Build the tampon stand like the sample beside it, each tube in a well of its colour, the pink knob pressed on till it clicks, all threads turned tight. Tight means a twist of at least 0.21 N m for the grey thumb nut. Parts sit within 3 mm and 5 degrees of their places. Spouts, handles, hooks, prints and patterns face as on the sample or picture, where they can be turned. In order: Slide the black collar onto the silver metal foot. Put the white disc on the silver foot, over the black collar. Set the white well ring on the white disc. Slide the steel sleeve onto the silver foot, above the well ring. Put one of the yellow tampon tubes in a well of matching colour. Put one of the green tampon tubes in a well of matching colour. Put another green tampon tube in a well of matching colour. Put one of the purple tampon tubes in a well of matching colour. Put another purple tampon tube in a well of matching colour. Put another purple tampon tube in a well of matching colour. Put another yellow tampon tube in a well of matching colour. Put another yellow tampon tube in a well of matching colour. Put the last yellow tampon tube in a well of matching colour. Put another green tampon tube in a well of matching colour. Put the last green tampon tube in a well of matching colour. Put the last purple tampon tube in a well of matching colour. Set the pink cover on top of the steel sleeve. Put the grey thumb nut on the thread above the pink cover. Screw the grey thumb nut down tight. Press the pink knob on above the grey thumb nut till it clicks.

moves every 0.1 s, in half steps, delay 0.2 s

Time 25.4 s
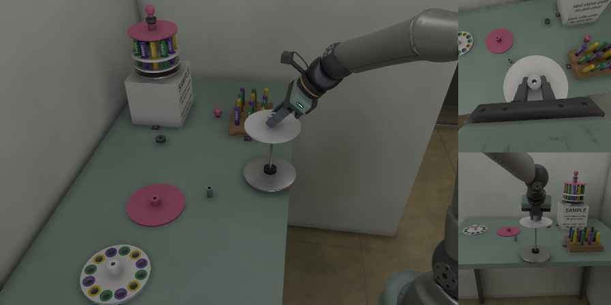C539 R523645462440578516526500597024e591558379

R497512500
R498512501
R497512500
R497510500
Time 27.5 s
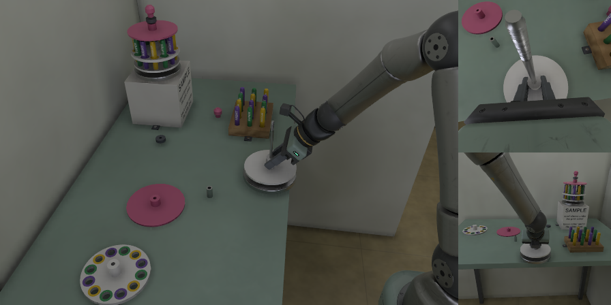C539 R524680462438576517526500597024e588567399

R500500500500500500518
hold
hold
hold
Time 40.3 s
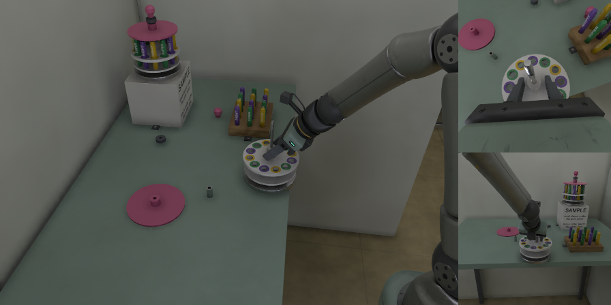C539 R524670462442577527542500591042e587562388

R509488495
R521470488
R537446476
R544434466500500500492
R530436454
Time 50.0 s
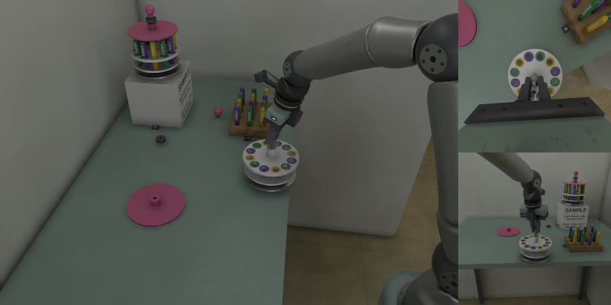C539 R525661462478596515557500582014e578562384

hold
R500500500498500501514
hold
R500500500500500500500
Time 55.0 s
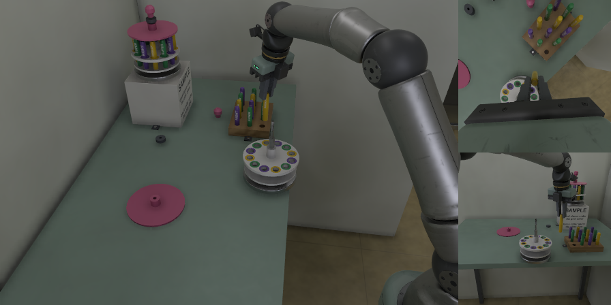C539 R523645490489598514579500562015e566575402

R501530456
R500530480
R499524496498500501500
R498516501
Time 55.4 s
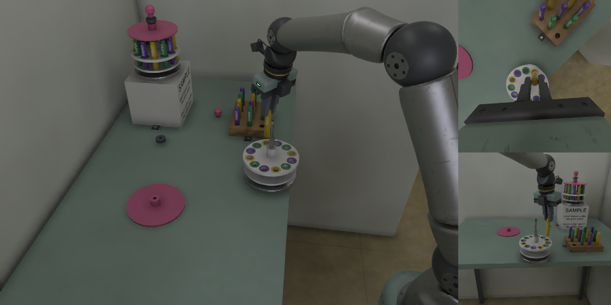C539 R524649476490598514579499561015e570568391

R500508500
hold
hold
R500500500
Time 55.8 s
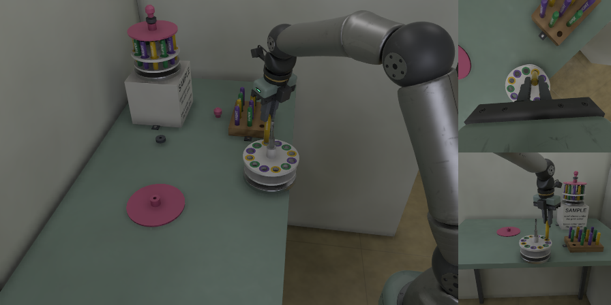C539 R523652476489598514579500561015e569568391

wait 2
R501504502
R501506502
R500510500
R500514500
R500522500
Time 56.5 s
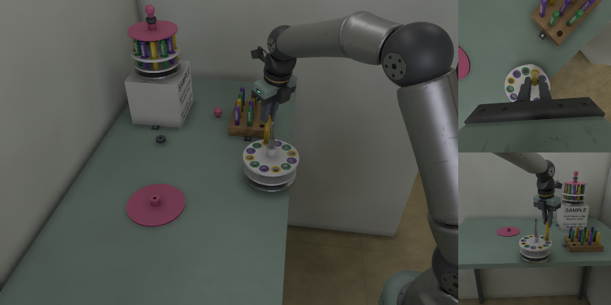C539 R524653476489598514579500561015e569568391

R500526500
R500528500
R500528500
R500522500
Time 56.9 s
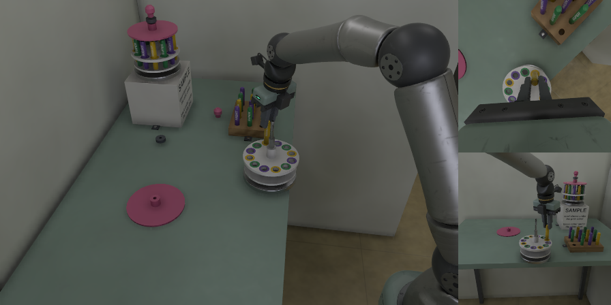C539 R523658476489598514579500562015e569569392

R500516500
R500512500
R500508500
hold
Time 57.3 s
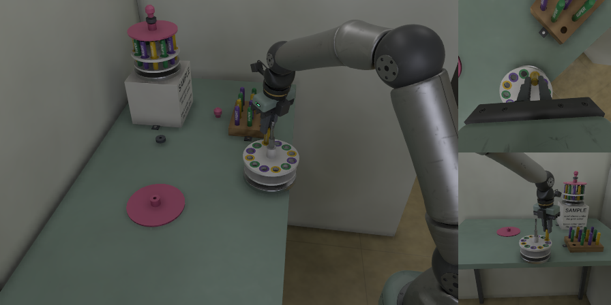C539 R523663476489598514579500561015e567570394

hold
R500502500500500500504
hold
hold
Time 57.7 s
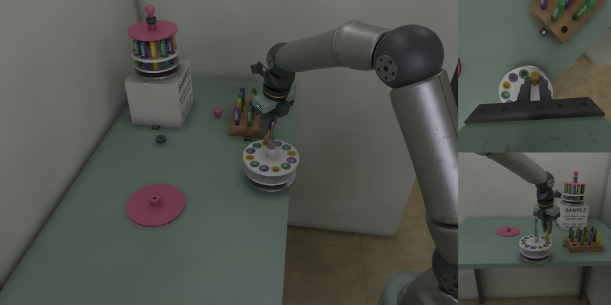C539 R523663476489598514579500561018e567570394

hold
R500496500
R500480500
R500458503
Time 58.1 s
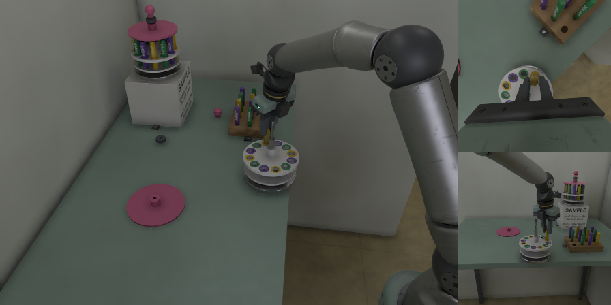C539 R523663476489598514579500561019e567570394

R497432512501504502500
R493420531503506500509
R484442561504506502500
R476476590504506502500
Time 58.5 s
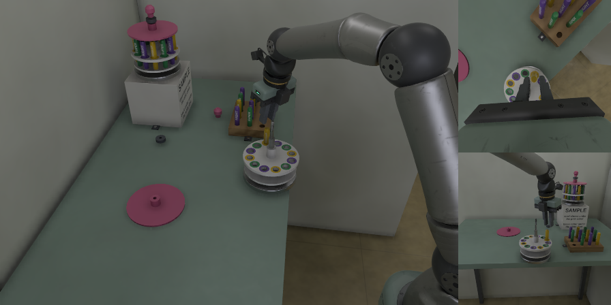C539 R523652478489598515580500560019e569569392

R474506604504508502500
R473526605505508503500
R475546601505508503500
R478562588505508503500
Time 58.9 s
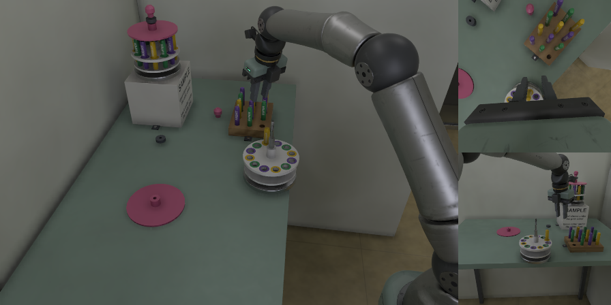C539 R518648498488598518583500556028e563577403

R484578561505506503500
R491584535504504502500
R497566515502504503500
R500542503501502502500
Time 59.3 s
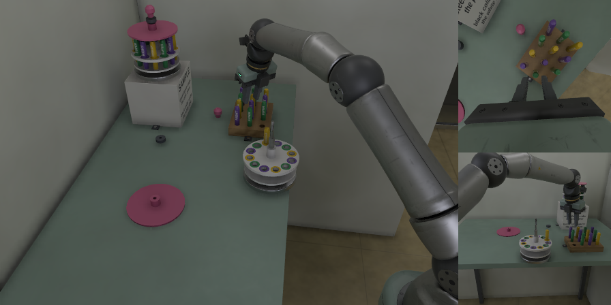C539 R514662514488597521586500552028e558594418

R500520497
R499512498
hold
hold
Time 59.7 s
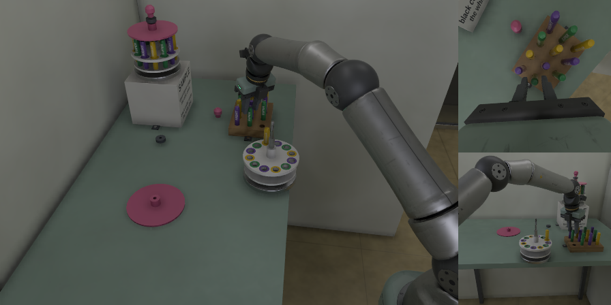C539 R514671515487597522586500550028e557597420

hold
R500500500500500500486
hold
hold
R500500500500500500497
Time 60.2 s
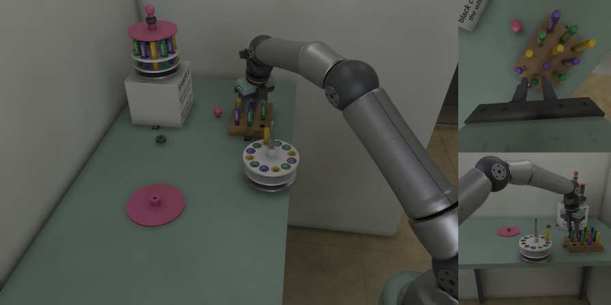C539 R514671515487597522586500550028e557597420

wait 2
R500490500500500500496
R500472500500500500509
R498446497
R494418489
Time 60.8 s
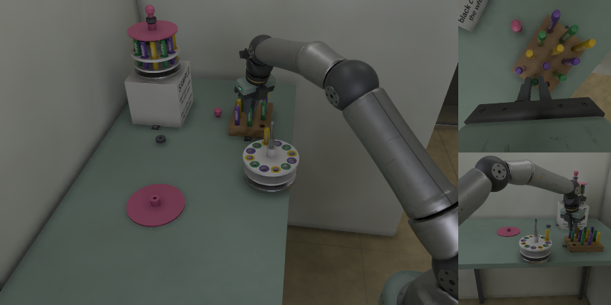C539 R514670515487597522586500551015e557597420

R488412469
R480426439
R482450415
R491470401
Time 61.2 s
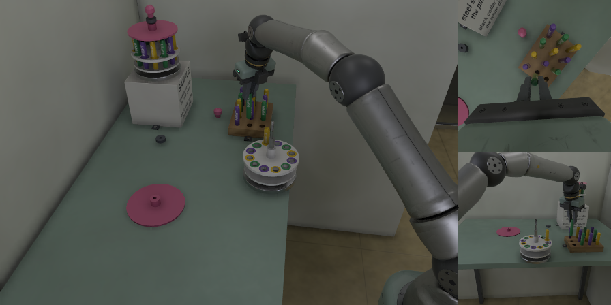C539 R512655512487597523586500551015e558592416

R504486395
R516496394
R524504408
R531510425
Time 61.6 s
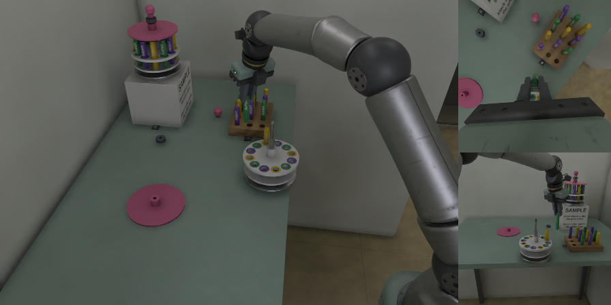C539 R510647491487596523586500550015e561576399

R525516450
R513520477
R503520495
R501512502
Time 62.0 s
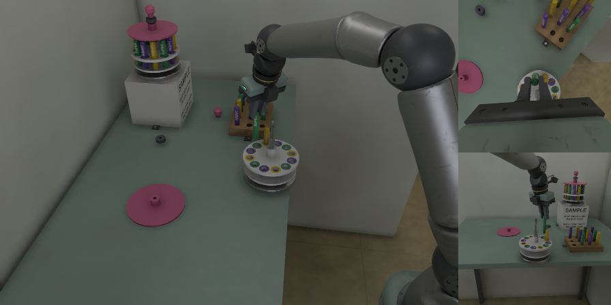C539 R516649474487596523586500551015e568567386

R501506502
hold
hold
R500500500
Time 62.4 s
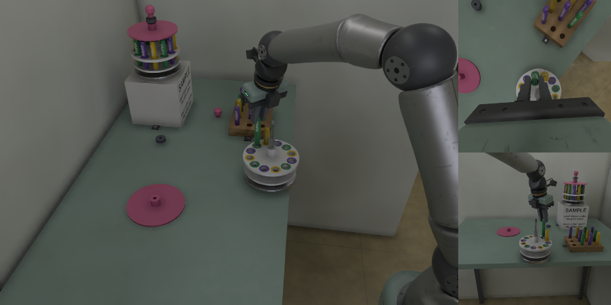C539 R517652474487597522586500550015e568567386

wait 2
R500504500
R499508498
R499512498
R500514500
R500520500
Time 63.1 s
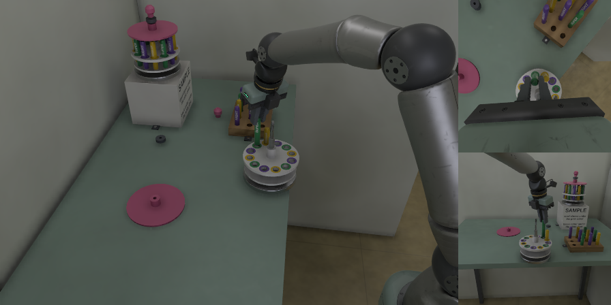C539 R516653474487597522586500550015e567567387

R500526500
R500528500
R500528500
R500522500
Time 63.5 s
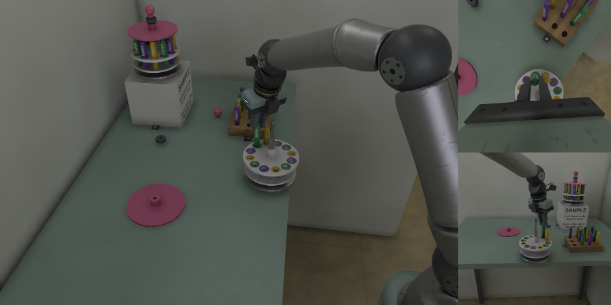C539 R516657474487597522586500550015e566568388

R500518500
R500512500
R500508500
hold
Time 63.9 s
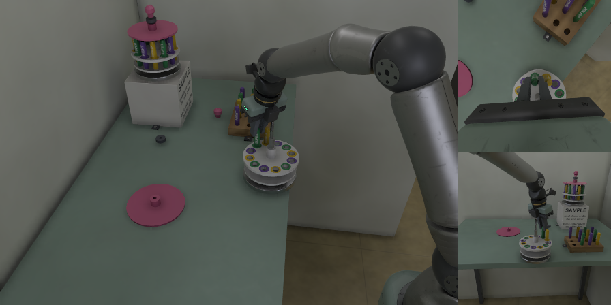C539 R517662474487597522586500550015e565569389

hold
hold
R500500500500500500510
R500500500500500500504
hold
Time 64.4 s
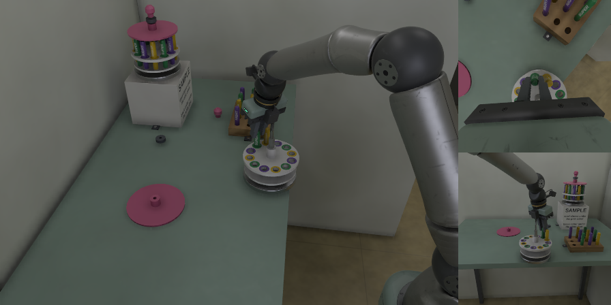C539 R517663474487597522586500551015e565569389

hold
hold
hold
hold
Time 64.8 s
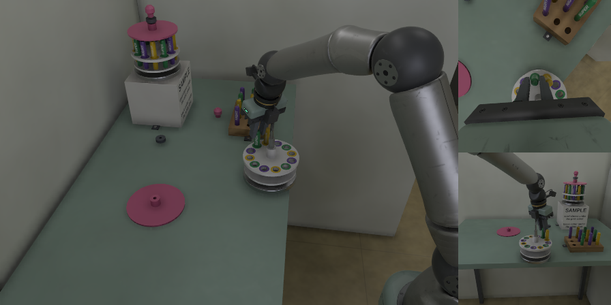C539 R517663474487597522586500551019e565569389

R500482500
R500460503
R501434512501500502500
R503422530502500503509
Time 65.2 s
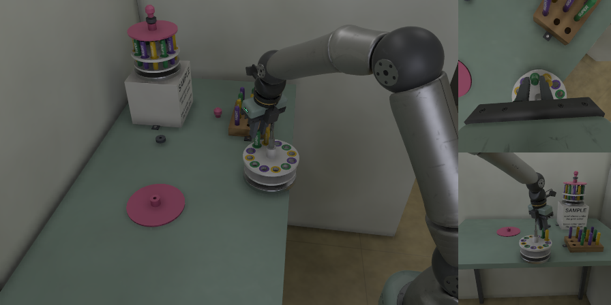C539 R516662474487597522586500550019e565569389

R511438560504500502500
R516466589
R517492603503500500500
R520510606504500502500
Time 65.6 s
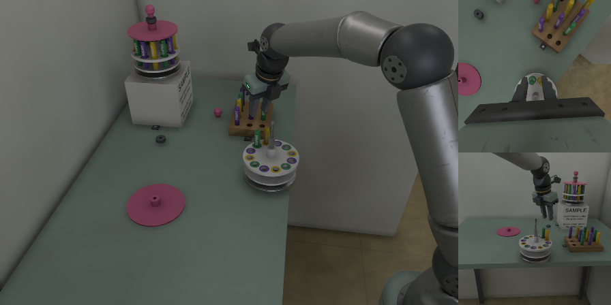C539 R518648481486596524586500551028e567568390

R520522606505500503500
R520530604505500503500
R518544595
R515558585504500502500
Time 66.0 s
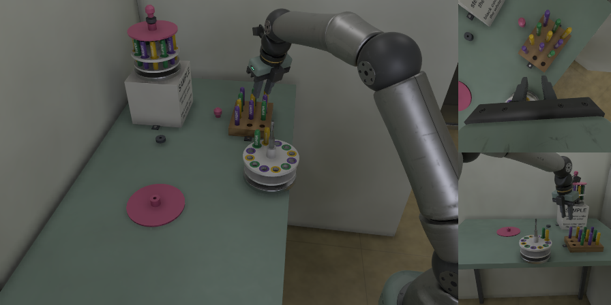C539 R522649504485595526586500550028e564578406

R510572561505500503500
R505574532
R501558512
R500538503
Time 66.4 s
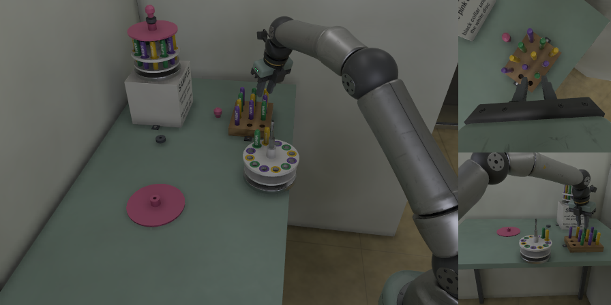C539 R525661522483594529586500551028e564592420

R500520500
R500510500
hold
hold
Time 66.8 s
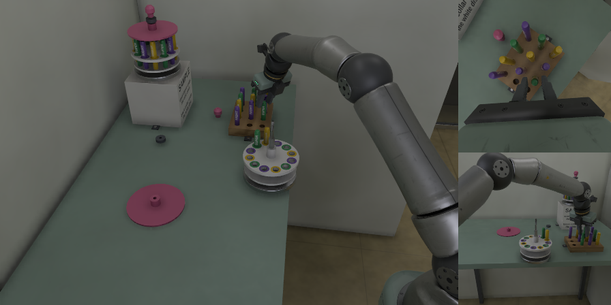C539 R525670523483594529586500551028e563595422

hold
R500500500500500500486
hold
hold
R500500500500500500497
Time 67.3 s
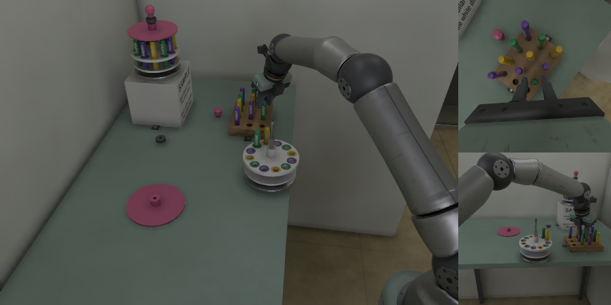C539 R525671523483594529586500551023e563595422

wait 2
R500492500500500500496
R500474500500500500509
R501448494
R503420488
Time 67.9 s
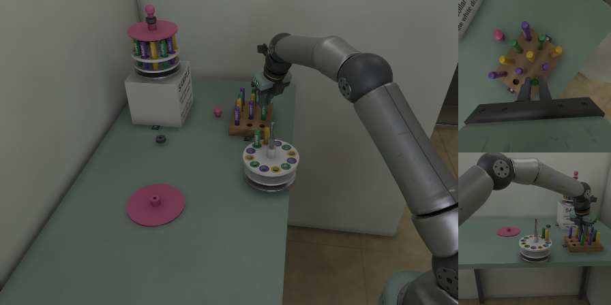C539 R525669523483594529586500551015e563595422

R508414468
R513428439
R516450416
R519468404
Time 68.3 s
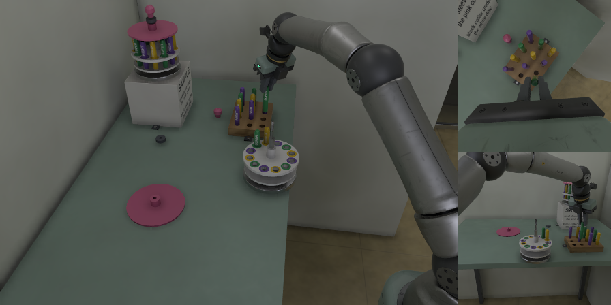C539 R527653518483594530586500551015e565588417

R522482399
R523490396
R524496398
R522502399
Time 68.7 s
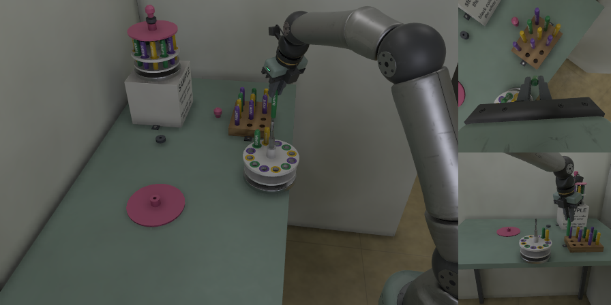C539 R531647497482594530586500551015e571572399

R520506408
R515510425
R512516450
R506520475
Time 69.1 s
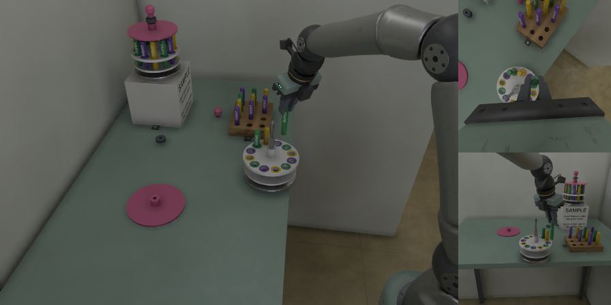C539 R536647476482594530586500551015e579562382

R501518494
R498512501
R500508500
hold
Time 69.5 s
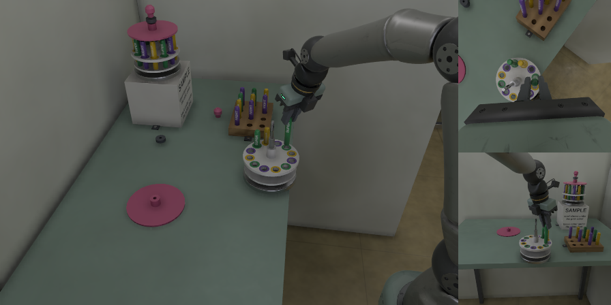C539 R537651471483594529586500551015e582560378

R500502500
hold
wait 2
R500504500
R500506500
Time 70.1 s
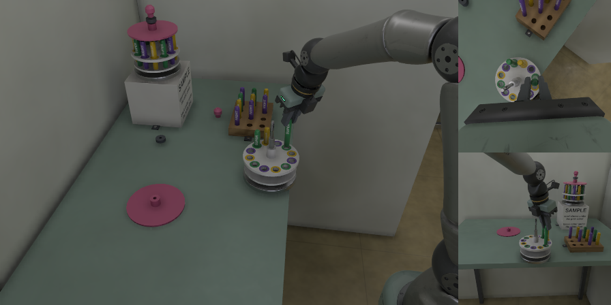C539 R537652471483594529586500551015e581560379

R500510500
R500514500
R500522500
R500526500
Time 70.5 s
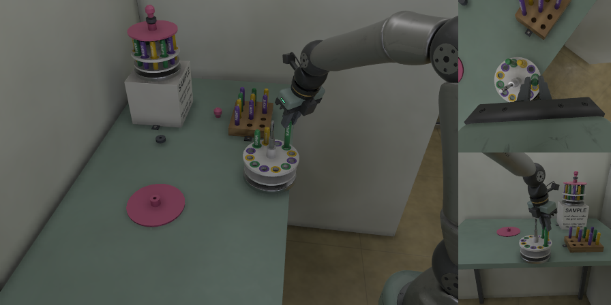C539 R537654471483594529586500551015e581560379

R500528500
R500526500
R500522500
R502518499
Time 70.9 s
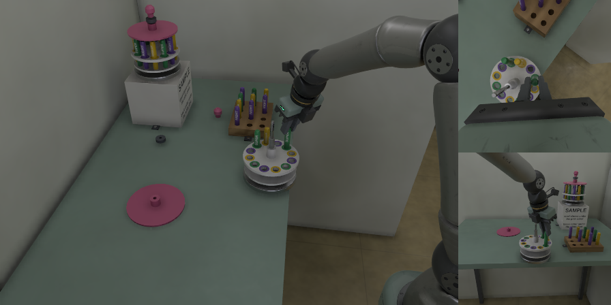C539 R537659471483594529586500551015e580561381

R500512500
R500508500
hold
hold
